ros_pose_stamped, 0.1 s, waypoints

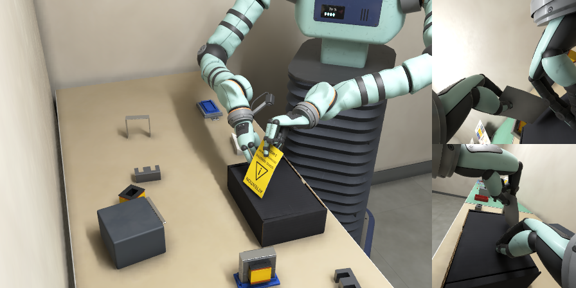R 584 -103 884, 10 52 -85, 99 7 16, 0, tips 13 36 104, 18 44 105, 4 41 104. L 640 -74 961, 68 -17 -71, -59 46 -67, 0, tips 13 -36 104, 14 -43 105, 5 -37 53. Base. Camera 1539 141 1542, -80 -30 -52, -35 94 -1
right_pose: {position: {x: 0.5837, y: -0.1032, z: 0.8843}, orientation: {x: -0.641, y: -0.717, z: -0.234, w: 0.141}}
right_gripper: {position: 0.0000}
right_thumb: {thumb_x: 0.0128, thumb_y: 0.0362, thumb_z: 0.1044}
right_index: {index_x: 0.0175, index_y: 0.0445, index_z: 0.1050}
right_middle: {middle_x: 0.0040, middle_y: 0.0413, middle_z: 0.1043}
left_pose: {position: {x: 0.6400, y: -0.0743, z: 0.9608}, orientation: {x: -0.452, y: 0.808, z: -0.261, w: 0.274}}
left_gripper: {position: 0.0000}
left_thumb: {thumb_x: 0.0128, thumb_y: -0.0356, thumb_z: 0.1039}
left_index: {index_x: 0.0141, index_y: -0.0433, index_z: 0.1052}
left_middle: {middle_x: 0.0055, middle_y: -0.0370, middle_z: 0.0532}
base: {forward: 0.0000, left: 0.0000, turn_left: 0.000}

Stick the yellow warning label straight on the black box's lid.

right_pose: {position: {x: 0.5836, y: -0.1030, z: 0.8787}, orientation: {x: -0.643, y: -0.716, z: -0.231, w: 0.142}}
right_thumb: {thumb_x: 0.0128, thumb_y: 0.0403, thumb_z: 0.1032}
right_index: {index_x: 0.0174, index_y: 0.0413, index_z: 0.1040}
right_middle: {middle_x: 0.0037, middle_y: 0.0399, middle_z: 0.1045}
left_pose: {position: {x: 0.6421, y: -0.0756, z: 0.9643}, orientation: {x: -0.451, y: 0.805, z: -0.268, w: 0.277}}
left_thumb: {thumb_x: 0.0140, thumb_y: -0.0470, thumb_z: 0.0989}
left_index: {index_x: 0.0168, index_y: -0.0300, index_z: 0.0994}
left_middle: {middle_x: 0.0054, middle_y: -0.0369, middle_z: 0.0537}
base: {forward: -0.0002, left: -0.0006, turn_left: 0.001}
